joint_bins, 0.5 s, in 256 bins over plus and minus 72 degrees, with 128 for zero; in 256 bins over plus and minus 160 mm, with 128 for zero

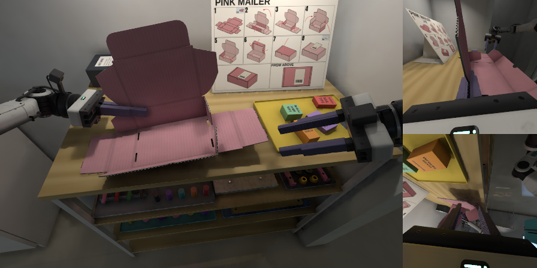R joints 107 96 -117 120 -45 46 -73, 401 -241 87, 33 78 -54, -94 33 -9, 52. L joints 76 32 -99 44 -3 79 -97, 573 95 65, -8 -98 -16, -98 4 21, 3. Torso joints 255. Head -8 48. Camera 147 -11 422, 66 -9 -74, -14 -99 0

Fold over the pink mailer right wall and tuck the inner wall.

119 120 121 131 129 110 121 156 126 127 130 125 130 131 126 0 128 128 128
